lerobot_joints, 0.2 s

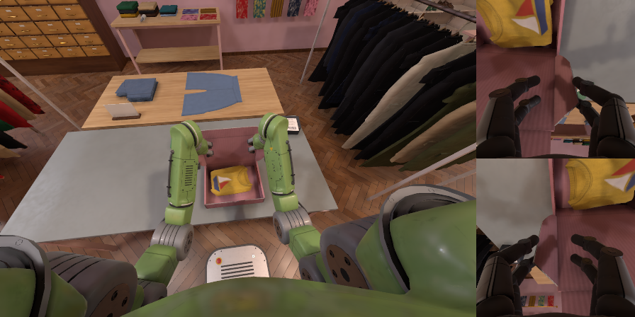R joints -6 -9 48 92 125 136 45, 543 -166 242, 40 -2 -91, 4 100 -1, 49, tips 19 -33 147, 18 32 146, -18 33 146, -18 -33 146. L joints -15 -10 52 87 124 132 55, 546 109 244, 42 2 -91, -4 100 0, 50, tips 18 33 146, 18 -32 147, -18 -33 147, -18 33 147. Torso joints 792. Base. Camera 104 -9 826, 55 -7 -83, -12 -99 0
{"right_j1.pos": -5.9, "right_j2.pos": -9.3, "right_j3.pos": 47.5, "right_j4.pos": 92.2, "right_j5.pos": 125.5, "right_j6.pos": 135.5, "right_j7.pos": 45.4, "right_grip.pos": 39, "right_thumb_x.pos": 18.6, "right_thumb_y.pos": -33.2, "right_thumb_z.pos": 146.7, "right_index_x.pos": 18.4, "right_index_y.pos": 32.3, "right_index_z.pos": 146.4, "right_middle_x.pos": -18.4, "right_middle_y.pos": 33.0, "right_middle_z.pos": 146.3, "right_ring_x.pos": -18.4, "right_ring_y.pos": -33.1, "right_ring_z.pos": 146.2, "left_j1.pos": -14.6, "left_j2.pos": -10.1, "left_j3.pos": 51.6, "left_j4.pos": 87.2, "left_j5.pos": 124.4, "left_j6.pos": 131.9, "left_j7.pos": 55.0, "left_grip.pos": 39, "left_thumb_x.pos": 18.2, "left_thumb_y.pos": 33.3, "left_thumb_z.pos": 146.4, "left_index_x.pos": 18.4, "left_index_y.pos": -32.4, "left_index_z.pos": 146.8, "left_middle_x.pos": -18.4, "left_middle_y.pos": -33.1, "left_middle_z.pos": 146.7, "left_ring_x.pos": -18.4, "left_ring_y.pos": 32.7, "left_ring_z.pos": 146.6, "t1.pos": 791.9, "forward.pos": 0.0, "left.pos": 0.0, "turn_left.pos": 0.0}

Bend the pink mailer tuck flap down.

{"right_j1.pos": -5.5, "right_j2.pos": -9.9, "right_j3.pos": 49.4, "right_j4.pos": 92.0, "right_j5.pos": 124.1, "right_j6.pos": 137.6, "right_j7.pos": 43.6, "right_grip.pos": 40, "right_thumb_x.pos": 18.5, "right_thumb_y.pos": -33.1, "right_thumb_z.pos": 146.7, "right_index_x.pos": 18.4, "right_index_y.pos": 32.7, "right_index_z.pos": 146.4, "right_middle_x.pos": -18.4, "right_middle_y.pos": 33.8, "right_middle_z.pos": 146.3, "right_ring_x.pos": -18.4, "right_ring_y.pos": -33.2, "right_ring_z.pos": 146.1, "left_j1.pos": -14.2, "left_j2.pos": -11.0, "left_j3.pos": 53.5, "left_j4.pos": 87.4, "left_j5.pos": 123.1, "left_j6.pos": 134.0, "left_j7.pos": 53.2, "left_grip.pos": 40, "left_thumb_x.pos": 18.2, "left_thumb_y.pos": 34.0, "left_thumb_z.pos": 146.4, "left_index_x.pos": 18.4, "left_index_y.pos": -32.6, "left_index_z.pos": 147.0, "left_middle_x.pos": -18.4, "left_middle_y.pos": -34.0, "left_middle_z.pos": 146.9, "left_ring_x.pos": -18.4, "left_ring_y.pos": 33.0, "left_ring_z.pos": 147.0, "t1.pos": 791.9, "forward.pos": 0.0, "left.pos": 0.3, "turn_left.pos": 0.0}
